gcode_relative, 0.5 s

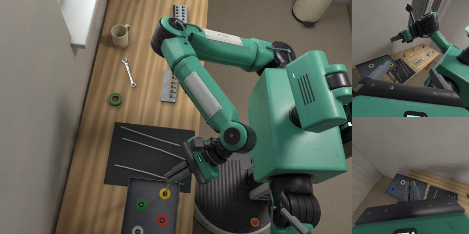R 428 190 550, 73 34 -60, 43 -90 1, 5. L 204 316 596, 53 -77 -35, -81 -58 6, 110. Camera 462 369 1364, -5 -40 -92, -100 -2 6

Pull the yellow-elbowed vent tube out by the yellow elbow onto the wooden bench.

T1 G91 G1 X-1.1 Y0.5 Z104.3 A0.0 B0.0 C0.0 S0.0
T2 G91 G1 X-0.1 Y0.0 Z0.1
